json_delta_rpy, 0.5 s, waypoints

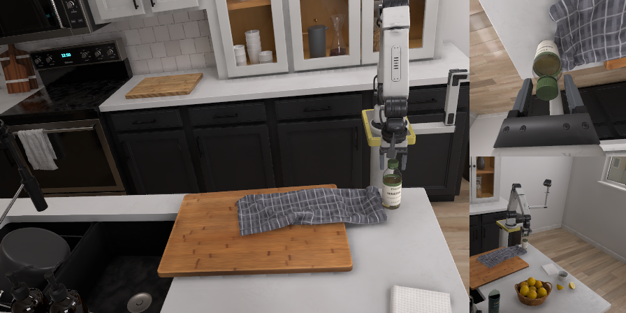R 441 -41 152, 0 0 -100, -9 -100 0, 48. Camera 1486 -233 819, -84 -23 -49, -17 97 -16

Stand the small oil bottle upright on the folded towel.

{"arm": {"position": {"x": 0.0, "y": 0.1, "z": 0.3}, "rotation": {"roll": 0.0, "pitch": 0.0, "yaw": 0.2}, "grip": 0.31}}
